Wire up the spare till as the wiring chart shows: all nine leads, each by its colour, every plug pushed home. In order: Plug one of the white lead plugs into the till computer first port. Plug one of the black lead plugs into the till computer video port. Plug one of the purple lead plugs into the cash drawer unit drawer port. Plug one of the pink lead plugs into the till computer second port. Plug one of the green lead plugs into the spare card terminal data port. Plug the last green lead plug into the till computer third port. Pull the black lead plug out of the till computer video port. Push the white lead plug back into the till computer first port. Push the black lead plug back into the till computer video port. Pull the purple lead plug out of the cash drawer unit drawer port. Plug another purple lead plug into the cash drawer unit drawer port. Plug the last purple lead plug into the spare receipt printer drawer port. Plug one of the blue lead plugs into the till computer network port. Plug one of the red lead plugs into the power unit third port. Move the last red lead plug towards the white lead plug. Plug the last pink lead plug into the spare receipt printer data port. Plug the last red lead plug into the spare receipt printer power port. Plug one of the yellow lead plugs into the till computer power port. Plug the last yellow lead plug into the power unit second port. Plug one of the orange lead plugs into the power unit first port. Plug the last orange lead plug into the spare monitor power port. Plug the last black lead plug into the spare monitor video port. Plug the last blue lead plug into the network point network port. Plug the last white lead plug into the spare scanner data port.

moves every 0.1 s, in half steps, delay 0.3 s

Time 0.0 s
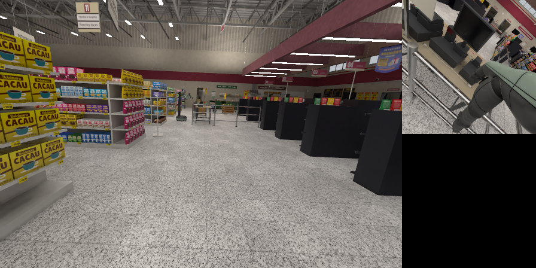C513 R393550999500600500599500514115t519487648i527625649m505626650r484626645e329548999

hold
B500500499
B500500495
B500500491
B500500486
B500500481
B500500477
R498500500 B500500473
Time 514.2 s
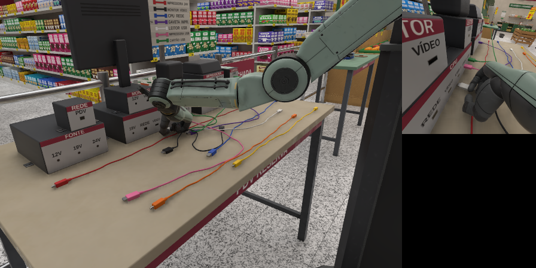C522 R467591480466588533567498574000t521542630i524569631m508552590r486548580e546528402

R497500475
R497484484i500500499
R496470493i500499499
R497478499
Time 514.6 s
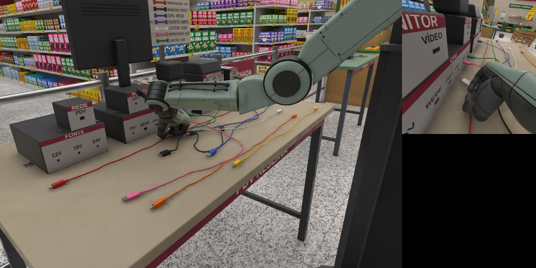C522 R466591475466588533567498574000t522543629i524570632m508552590r486549580e546529399

R500494500
hold
hold
hold
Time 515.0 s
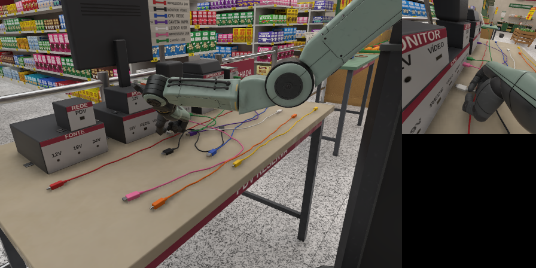C522 R466587473466588533567498574000t522544629i524569631m508552590r486548580e547530398

R506488495t500497500i500503500
R514480491t500494500i499506500
R518482487t500491500i499509499
R522488485t500491501i499509499
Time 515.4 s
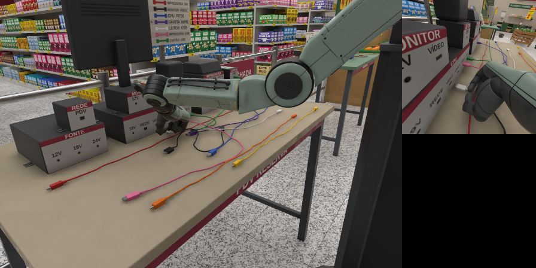C522 R466587473466588533567498574000t522543629i524569631m508552590r487548580e547530398

R522490485i499506500
R520492486t500497500
R514496491
hold
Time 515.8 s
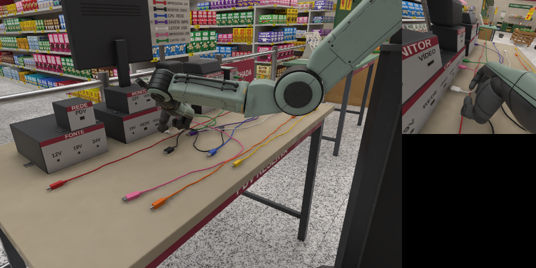C522 R470583470466588533567498574013t522534629i523579630m508552590r487548580e551534395

hold
hold
R531470509500502500500t500502500i500498500
R563440516500504500500i500498499m500500499
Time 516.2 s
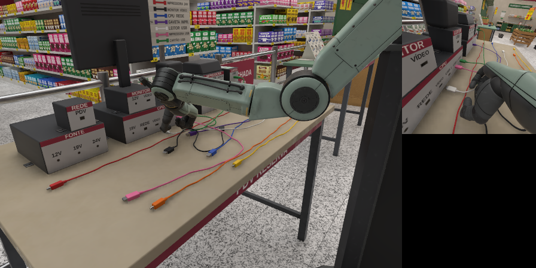C522 R472582469466588533567498574015t522532629i523581631m508552590r487548580e555537394

R578432518500504500500t500501500i500499500m500501500
R581434520500504500500t500501499i500498499m500500499
R581436520500506500500t501504498i501495498m500500497r500500497
R576440519499506498500t500499500i500499500m500500501r500499500
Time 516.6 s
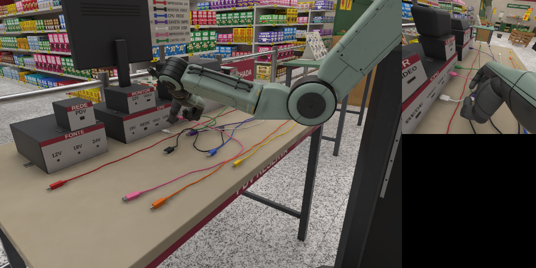C522 R481574471466588533568499573013t522534629i523579630m508552589r487548580e559540394

R548460512t500499501m500500501r500500501
R518486505m500500502
hold
hold
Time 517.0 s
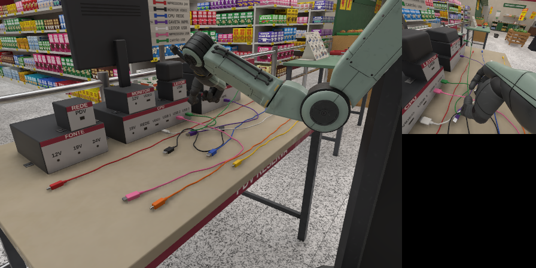C522 R498560475467588534571499571011t522535628i523577630m508552588r487548579e568545395

hold
hold
B503500500
B513500499
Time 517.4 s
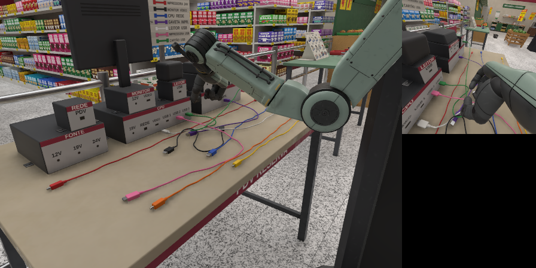C522 R499560475468588534571499570012t522534629i523578630m508552589r486548580e568545395

B527500499
R496500495 B538500499
B543500499
B541500499
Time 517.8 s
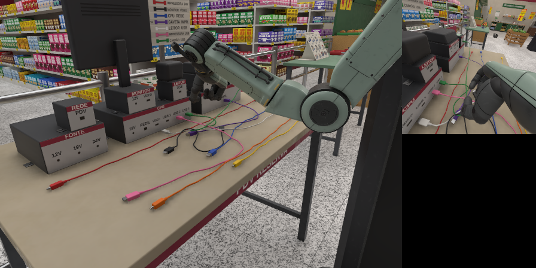C522 R497560474468588534571499570012t522534629i523578630m508552589r486548580e567545393

B533500499
B519500499
hold
hold
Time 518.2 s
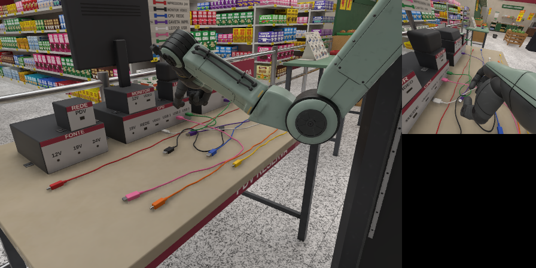C522 R484560459468588535571498570012t522534629i523578630m508552589r486548580e555545380

hold
hold
hold
hold
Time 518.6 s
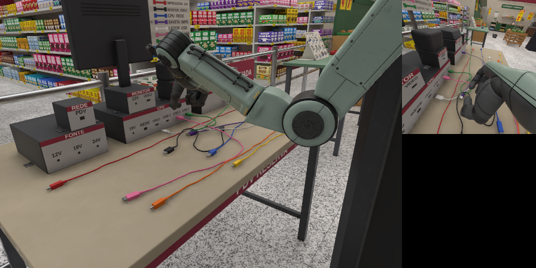C522 R483560458468588534572499570012t522534629i523578630m508552589r486548580e552545376

hold
R485530529
R467562556500502500500
R461574566
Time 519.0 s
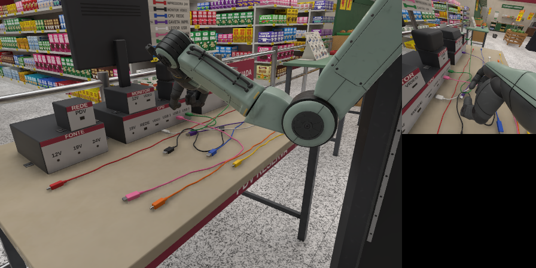C522 R483560458468588535572498570012t522534629i523578630m508552589r486548580e552545377

R462572563
R470564552
R479554539501500502500
R488532521
